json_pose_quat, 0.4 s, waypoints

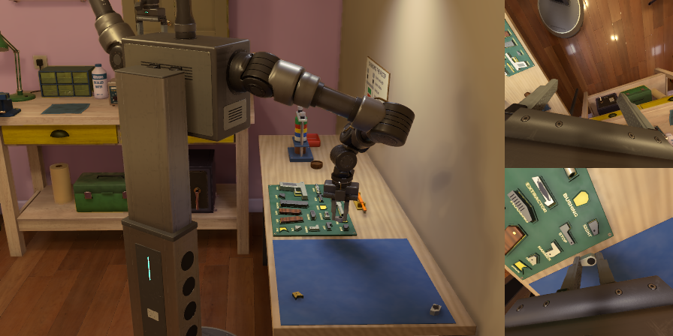R 303 -414 66, 0 0 -100, 33 -95 -1, 26. L 366 429 578, 0 0 -100, 0 100 0, 110. Base. Camera -1204 -1049 863, 78 51 -36, 54 -84 0
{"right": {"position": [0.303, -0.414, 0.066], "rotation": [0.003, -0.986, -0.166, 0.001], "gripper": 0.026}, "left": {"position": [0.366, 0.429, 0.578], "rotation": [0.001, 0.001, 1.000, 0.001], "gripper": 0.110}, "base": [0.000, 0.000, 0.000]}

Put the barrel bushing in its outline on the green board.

{"right": {"position": [0.391, -0.392, 0.045], "rotation": [-0.001, -0.960, -0.279, -0.001], "gripper": 0.019}}
